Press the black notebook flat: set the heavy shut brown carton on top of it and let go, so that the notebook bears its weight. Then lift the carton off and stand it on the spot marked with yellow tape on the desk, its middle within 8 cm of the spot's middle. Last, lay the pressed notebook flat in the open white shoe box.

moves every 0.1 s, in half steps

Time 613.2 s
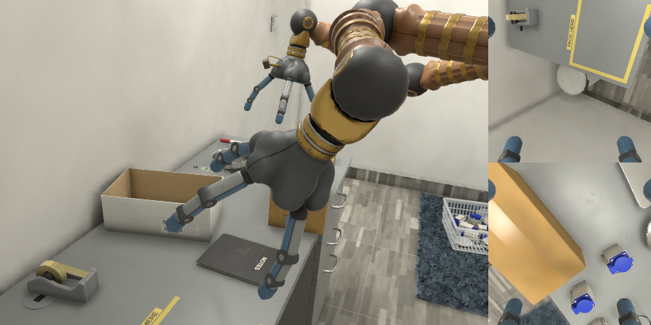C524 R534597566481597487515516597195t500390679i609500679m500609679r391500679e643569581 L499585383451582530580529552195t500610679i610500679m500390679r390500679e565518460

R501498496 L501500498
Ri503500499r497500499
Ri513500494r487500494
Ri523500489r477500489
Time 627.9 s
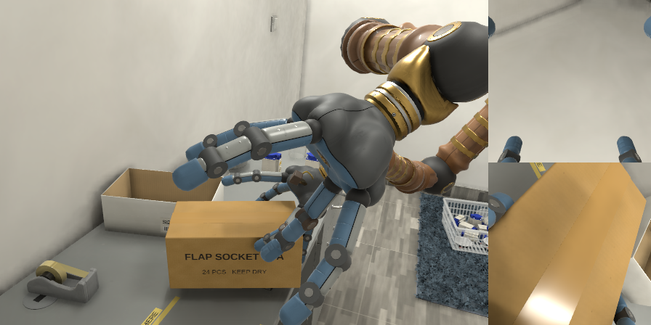C524 R511628451423564503503500600156t500411679i626500671m498587679r358500661e641623513 L498560343420557480539574555195t500610679i610500679m500390679r390500679e564528459

R469494418500516506500i493500504r509500507e425466460
R468492415500516506500r508500506e426464450
R466492413500516506500i495500503m505454494e428460440
R465492410500518506500i495500503e429454429
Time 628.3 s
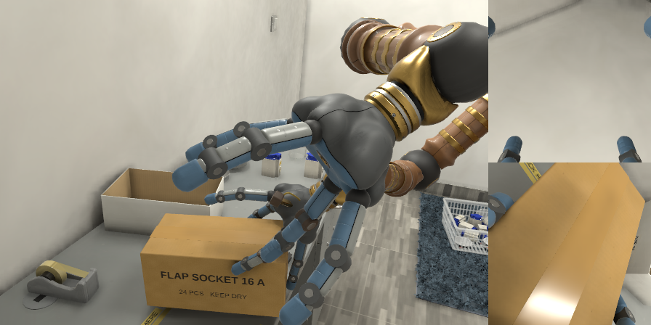C524 R503628431424564514517499598156t500411679i620500675m498587679r357499660e622614501 L498560343420557480539574555195t500610679i610500679m500390679r390500679e564528459

R464492407500518506500e431446417
R462492405500518506500e437440407
R460492406502518507500i498500501m502454494e444436397
R463492409502518507500
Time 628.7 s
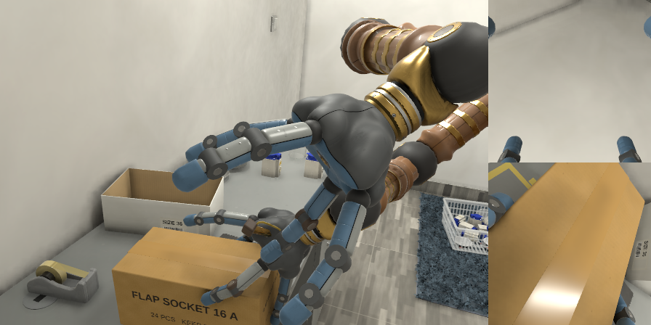C524 R493629410427563526533499594156t500411679i616500677m497587679r357499660e607600478 L498560343420557480540574555195t500610679i610500679m500390679r390500679e564528459

R469498422500516506500e480448390
R478510440500510506500e501464403
R491528470501504504500e509486442
R498536493t500528499r508501506e510502478
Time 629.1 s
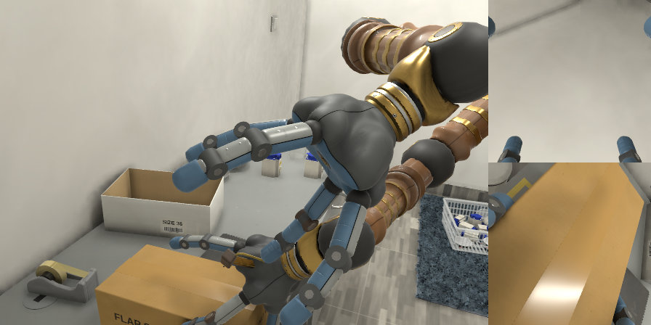C524 R489634398430564531540500591156t500411679i616500677m497587679r356499660e605590457 L498560342420557480539574555195t500610679i610500679m500390679r390500679e564528460

R502534507e508510496
R502522507e504506499
R503512505m502455495r508501506e502504501
Rm501456495r508500506e499502502
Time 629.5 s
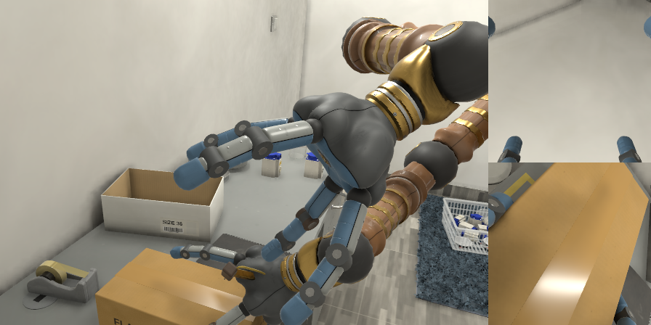C524 R488638398429562532540499592156t500410679i616500677m499586679r360500662e606591456 L499560343420557480539574555195t500610679i610500679m500390679r390500679e564528460

hold
Rt500527500m500457496
R503506505t500519501m499470499r505500504
R503506503t500505501m500491501r501500501
R506506502t500499500m500501500r500500499e510510497
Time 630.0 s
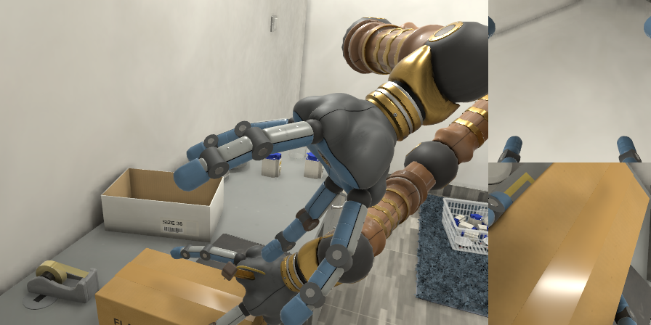C524 R489639398429563532540500592159t500409679i616500677m500587679r360500662e606591456 L499560343420557480539574555195t500610679i610500679m500390679r390500679e564528460

Rt500499500m499501500r500499500e513514494
R510500501t500499500m499501500r501500500
R518482498t500499500m499501500
R525464496501500503500t500496500i507500497m499506500r499500499
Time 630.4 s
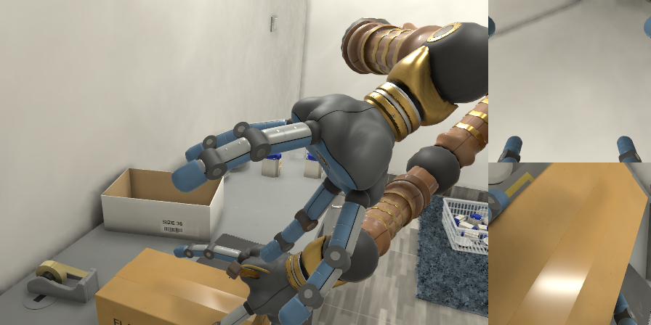C524 R491636398428562531540500592164t500405679i616500677m499589679r361500662e608594456 L498560343420557480540574555195t500610679i610500679m500390679r390500679e564528460

R530446500t500491500i517500491m500512500r496500497
R530436510500500500500t500487500i520500488m500516500
R528426529500498500500i519500487m501515500r496500497
R527420545501498498500i515500489r497500498
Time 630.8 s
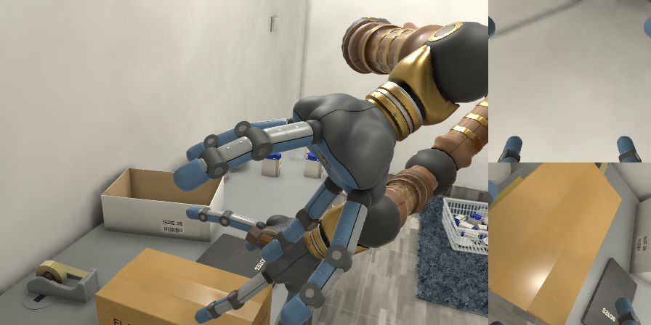C524 R497622402427562530538500592195t500392679i637500664m500608679r356500659e610598461 L499560343420557481540574555195t500610679i610500679m500390679r390500679e564528460

R522418558t500497500i510500492
R515424568501500498500r499500499e493506546
R498438580501498498500t500499500i501500498e490504554
R486456580499498496500i505500496
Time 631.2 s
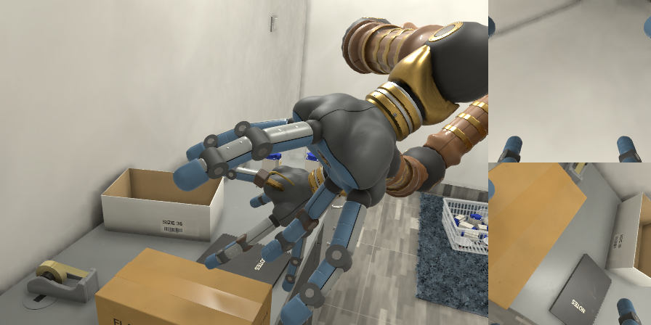C524 R499607417428563528536500593195t500390679i641500662m500610679r355500658e609601473 L499560343420557480539574555195t500610679i610500679m500390679r390500679e564528460

R489478551i505500496 Le500522500
R499492516500500500500 Le498544493
Le499554496
Le499558489
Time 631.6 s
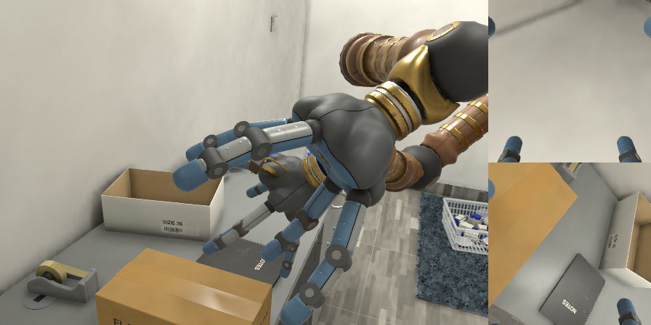C524 R498605421428564527535500594195t500390679i646500658m500610679r354500658e609601476 L499560343421557480540574555195t500610679i610500679m500390679r390500679e564535459

Le500560487
Le501554490
Le501554485
R500498506 L503498503e503552486
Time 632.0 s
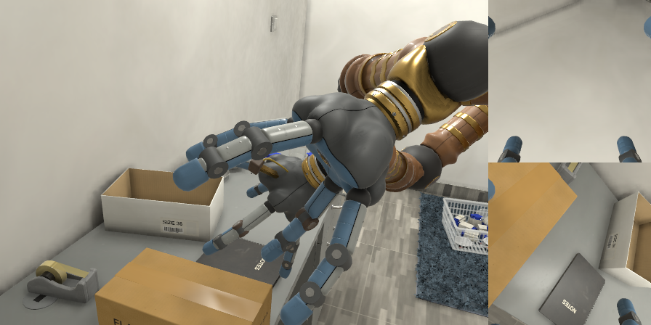C524 R497605421428564527536500593195t500390679i646500658m500610679r354500657e609601476 L498560343421558480540574555195t500610679i610500679m500390679r390500679e564547456

R483496537501498498500 L503508516499504497500e511538498
R464498574499496497500 L503518535497508495500e523506518
R455500595499494497500 L504530558497512490500e540502539
R455502597499494496500 L504538575494516485500e552520541
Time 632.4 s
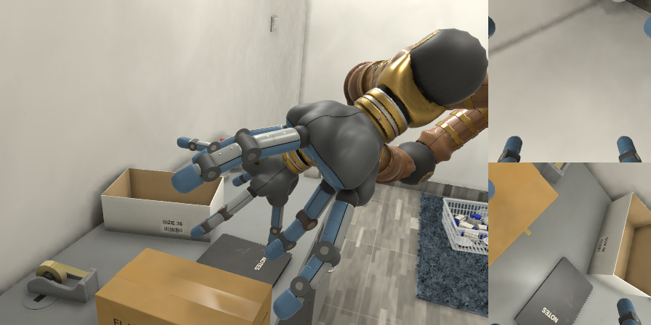C524 R489606437429566525533499595195t500390679i646500658m500610679r354500657e609602484 L499566352423562485548572550195t500610679i610500679m500390679r390500679e569551460

R453500594497494495500 L504544582493518483500e560534541
R452500591497494497500 L502548583493518483500e563534538
R455504590499494497500 L501550585493518483500e564532534
R454502592499496497500 L502550587494520481500e563528532
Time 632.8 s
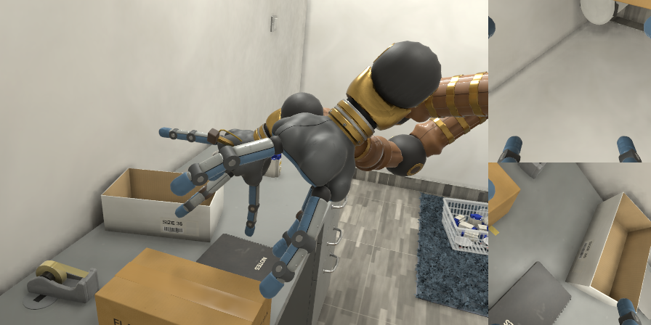C524 R478607458430568522528499596195t500390679i646500658m500610679r354500657e607601494 L499577372430571491563567538195t500610679i610500679m500390679r390500679e583559468

R453502594499496497500 L504548588494520481500e562524529
R454502592499494497500 L502548587495518484500
R454502592499494497500 L502548587495518484500
R454502592499494497500 L502548587494520481500
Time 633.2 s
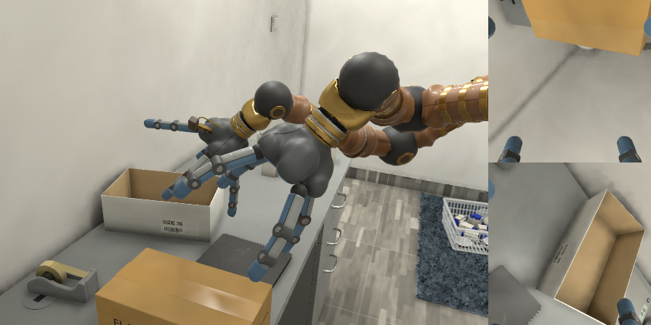C524 R468608476431570519525499597195t500390679i646500658m500610679r354500657e605597502 L499587389438578496575561527195t500610679i610500679m500390679r390500679e597565474

R454502592497494497500e484470541 L502550587494520481500e548514514
R455502590497494497500e480464542 L502550587495520484500e544510513
R454502592499494497500 L502548587495520484500e539510511
R455502590499494497500 L502548587493518483500e533510507
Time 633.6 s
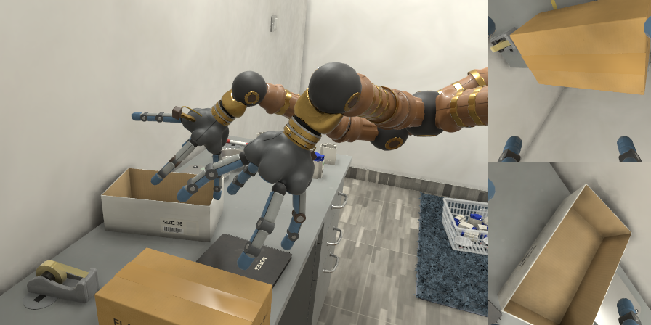C524 R457610497433573515521499598195t500390679i646500658m500610679r354500657e601590511 L499599409449586501585551511195t500610679i610500679m500390679r390500679e608568477

R454500586498494499500 L501550585494518481500e528510505
R457500583498496499500 L501550585496520482500e520508503
R467500567499496497500 L502550587495520484500e518506502
R478498547 L502550587493520483500e514506503
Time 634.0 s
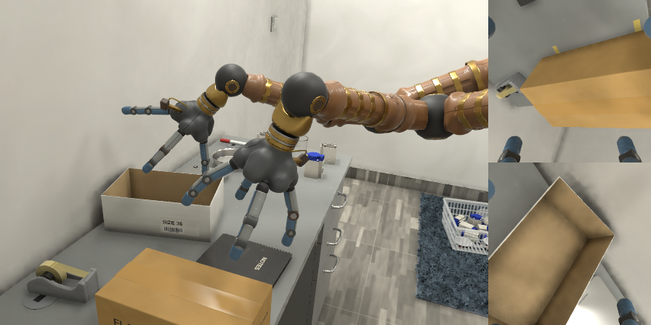C524 R447610516434574511517500599195t500390679i646500658m500610679r354500657e596580516 L500613431463593502593537494195t500610679i610500679m500390679r390500679e615570478

R489498526 L501550585495520484500e504504499
L502552583495518484500e499504497
L502558577494520481500e491506495
L500564570494522481500e480508491
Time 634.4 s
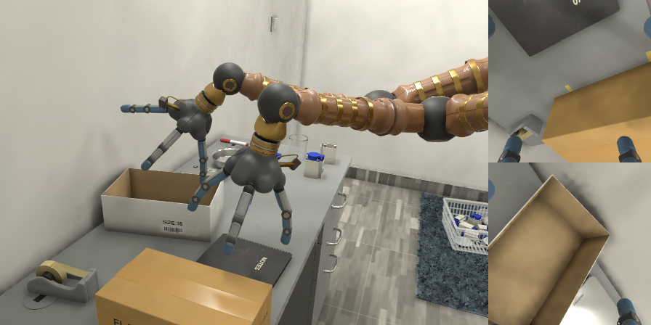C524 R446610518434574511517500599195t500390679i646500658m500610679r354500657e595578517 L500626450477597501595522478195t500610679i610500679m500390679r390500679e616571478

L498572556494520481500e473512487
L500578544496520482500e470516483
L500580530496520482500e467520478
L499580521495520484500e462520476
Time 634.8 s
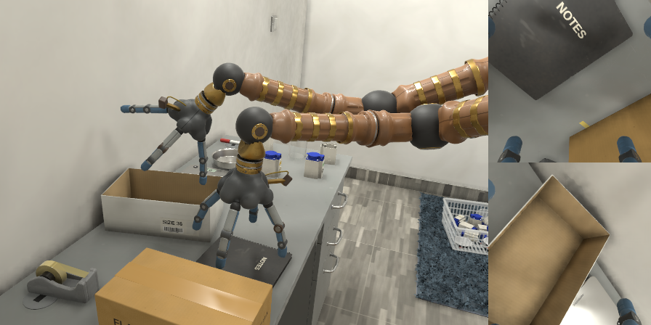C524 R446610518434574511517500599195t500390679i646500658m500610679r354500657e595578517 L500644459492600498592507462195t500610679i610500679m500390679r390500679e611575475

L499568515496516486500
L501548511499512491500
L503524505499508496500
hold
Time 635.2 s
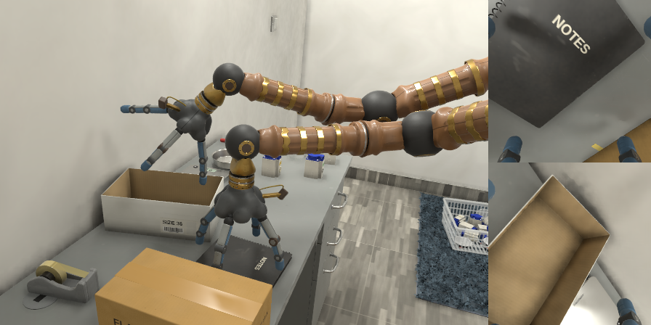C524 R446611518434574511517500599195t500390679i646500658m500610679r354500657e595578517 L500654461499600496589499455195t500610679i610500679m500390679r390500679e606578471

hold
hold
hold
L501500498
hold
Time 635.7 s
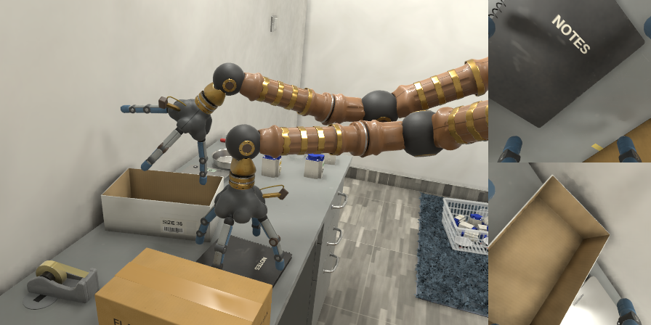C524 R446610518434574511517500599195t500390679i646500658m500610679r354500657e595578517 L500654461498600496589500455195t500610679i610500679m500390679r390500679e606578471

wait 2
R503498497 Lt500501499i501500499m500499499r499500499
Lt500508495i508500496m500492496r492500496
Lt500519488i518500490m500482490r482500490
Lt500523484i524500486m500476486r476500486
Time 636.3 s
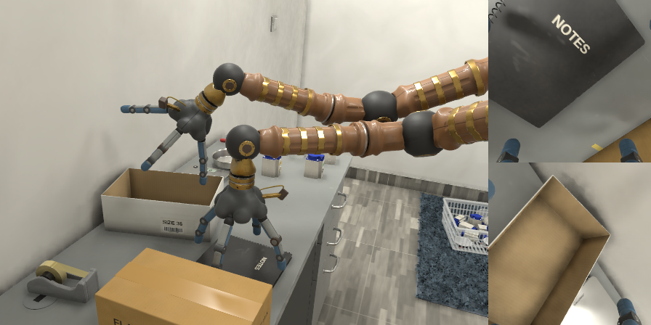C524 R446610518434574511517500599195t500390679i646500658m500610679r354500657e595578517 L500654461498600496589500455195t500618674i617500675m500383675r383500675e606578471

Lt500519485i521500486m500479486r479500486
hold
hold
hold
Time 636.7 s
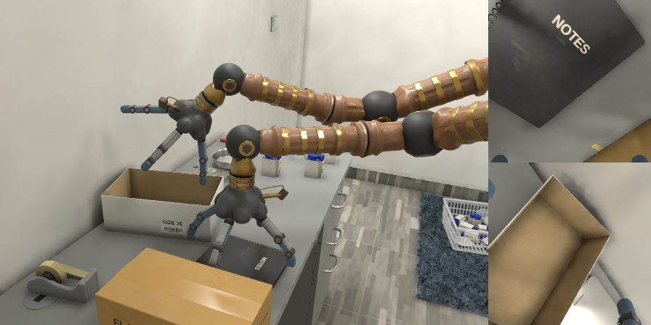C524 R446610518434574511517500599195t500390679i646500658m500610679r354500657e595578517 L500654461498600496589500455195t500637659i636500663m500364663r364500663e606578471

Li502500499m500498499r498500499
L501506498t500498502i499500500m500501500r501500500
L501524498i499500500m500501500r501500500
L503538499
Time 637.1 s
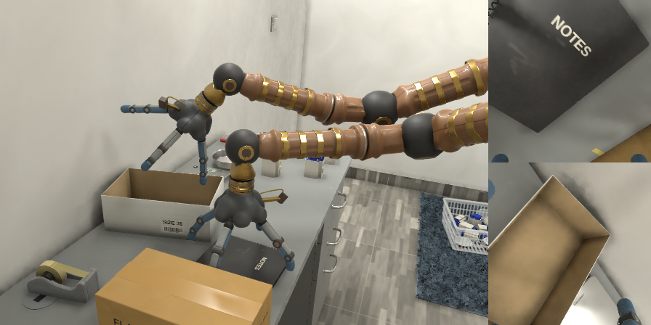C524 R446610518434574511517500599195t500390679i646500658m500610679r354500657e595578517 L500658461498600496589500455195t500635661i634500663m500366663r366500663e606579470

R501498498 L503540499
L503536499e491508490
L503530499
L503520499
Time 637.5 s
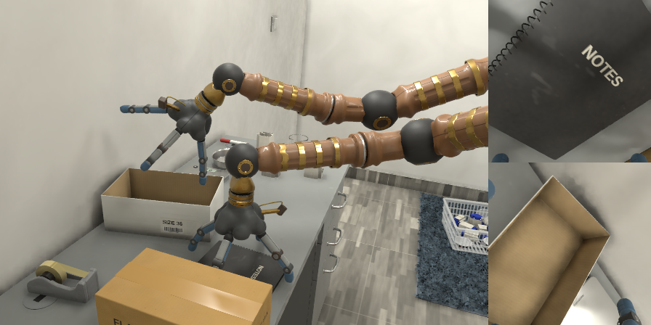C524 R445610518434574511517500599195t500390679i646500658m500610679r354500657e595578517 L500666461498600496589500455195t500635661i634500664m500366664r366500664e606582469

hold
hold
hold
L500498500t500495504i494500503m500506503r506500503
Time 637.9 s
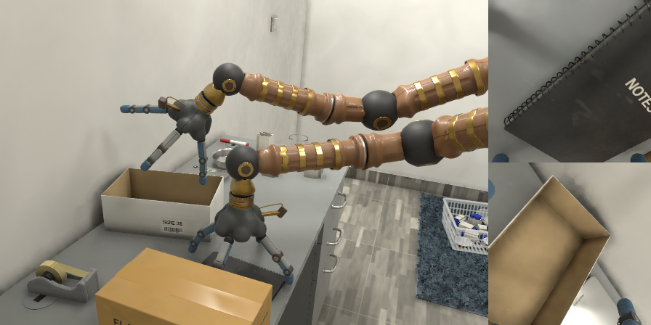C524 R445610518434574511517500599195t500390679i646500658m500610679r354500657e595578517 L500666461498600496589500455195t500635661i634500664m500366664r366500664e606583468

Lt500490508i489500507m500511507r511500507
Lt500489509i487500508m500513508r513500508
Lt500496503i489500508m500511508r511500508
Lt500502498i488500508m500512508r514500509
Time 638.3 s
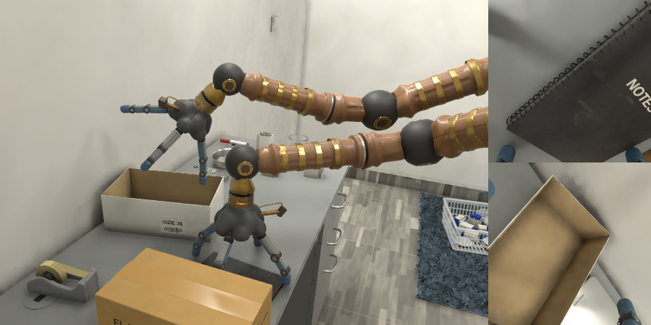C524 R446610518434574511517500599195t500390679i646500658m500610679r354500657e595578517 L500666461498600496589500455195t500629667i623500671m500379672r375500670e606583468

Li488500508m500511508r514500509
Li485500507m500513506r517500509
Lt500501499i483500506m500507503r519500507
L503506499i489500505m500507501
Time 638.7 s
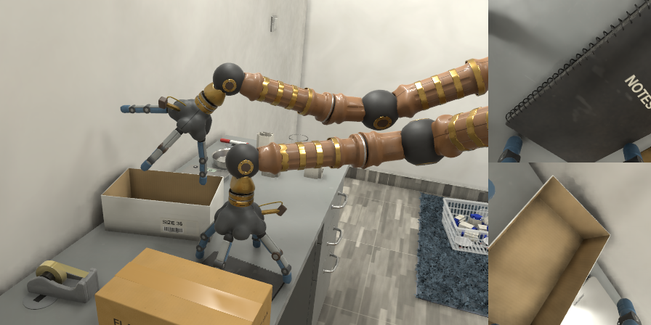C524 R446610518434574511517500599195t500390679i646500658m500610679r354500657e595577517 L500665461498600496589500455195t500631664i616500675m500391679r380500674e606582468

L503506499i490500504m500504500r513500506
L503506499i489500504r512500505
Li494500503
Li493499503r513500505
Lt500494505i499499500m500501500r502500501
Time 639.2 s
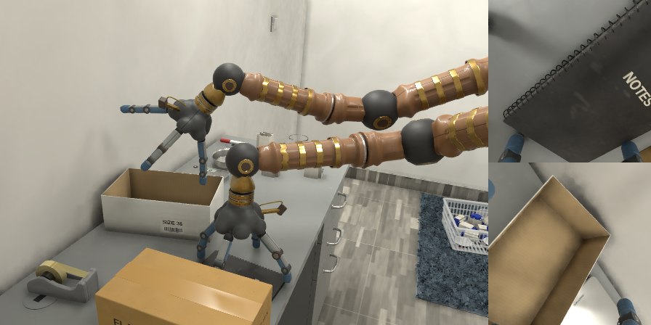C524 R445610518434574511517500599195t500390679i646500658m500610679r354500657e595577517 L500665461498600496589500455195t500631664i615501676m500395679r383500675e606582469

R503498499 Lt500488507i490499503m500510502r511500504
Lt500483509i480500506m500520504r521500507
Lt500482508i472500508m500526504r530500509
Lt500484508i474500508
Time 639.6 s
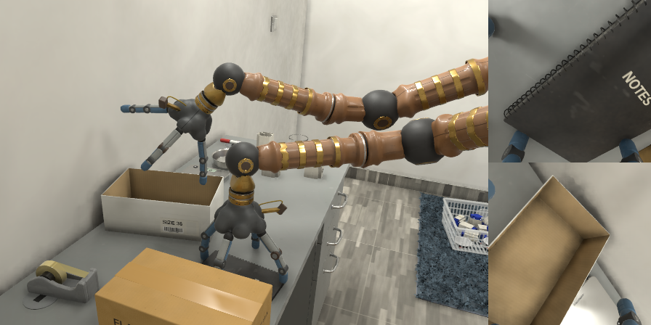C524 R446610518434574511517500599195t500390679i646500658m500610679r354500657e595578517 L500664461498600496589500455193t500619671i608500678m500407682r389500677e606582469

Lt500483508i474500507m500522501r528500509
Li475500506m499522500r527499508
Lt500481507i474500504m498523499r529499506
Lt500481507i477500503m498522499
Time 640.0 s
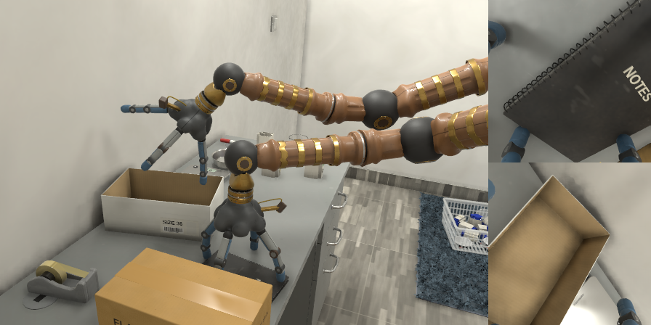C524 R446610518434574511517500599195t500390679i646500658m500610679r354500657e595577517 L500663462499600496589499454181t500613676i597500682m505413681r394502680e605581469

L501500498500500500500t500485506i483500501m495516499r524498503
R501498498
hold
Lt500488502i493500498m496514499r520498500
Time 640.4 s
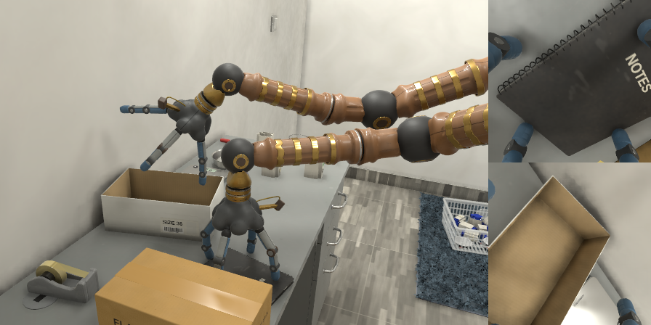C524 R445610518434574511517500599195t500390679i646500658m500610679r354500657e595578517 L500662462501600495589497455163t500603680i581500683m504421680r405502681e604581469

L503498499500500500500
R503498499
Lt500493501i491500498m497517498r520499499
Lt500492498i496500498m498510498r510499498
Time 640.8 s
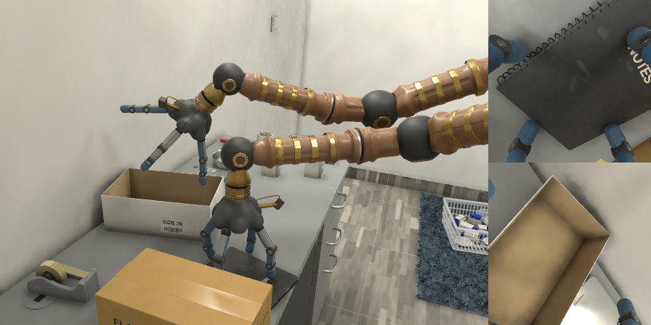C524 R445610518434574511517500599195t500390679i646500658m500610679r354500657e595578517 L499662462501600494589496455143t500593682i575500681m501430680r419501681e604580469

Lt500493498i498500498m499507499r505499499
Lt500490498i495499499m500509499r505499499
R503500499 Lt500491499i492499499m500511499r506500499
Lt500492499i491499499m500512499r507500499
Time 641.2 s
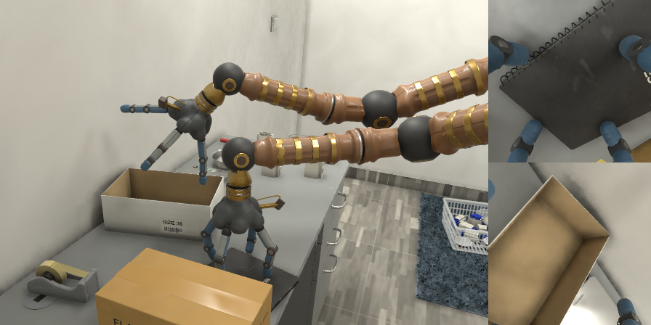C524 R446610518434574511517500599195t500390679i646500658m500610679r354500657e595578517 L500662462500600494589497454125t500581680i571501679m500436678r430500679e604581469

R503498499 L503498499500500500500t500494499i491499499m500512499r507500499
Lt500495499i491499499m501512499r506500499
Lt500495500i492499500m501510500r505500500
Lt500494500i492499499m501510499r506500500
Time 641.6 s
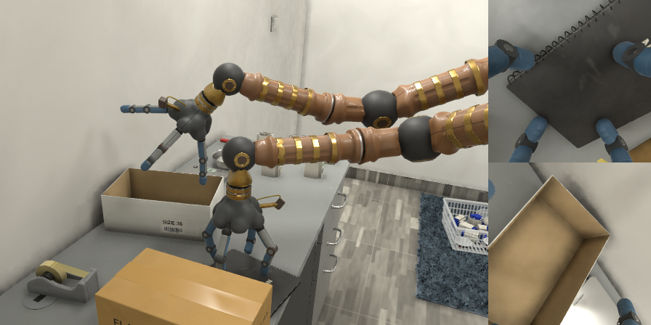C524 R446610518434574511517500599195t500390679i646500658m500610679r354500657e595578517 L500662462500600495589498454111t500575679i564501678m499444678r437500678e604581469

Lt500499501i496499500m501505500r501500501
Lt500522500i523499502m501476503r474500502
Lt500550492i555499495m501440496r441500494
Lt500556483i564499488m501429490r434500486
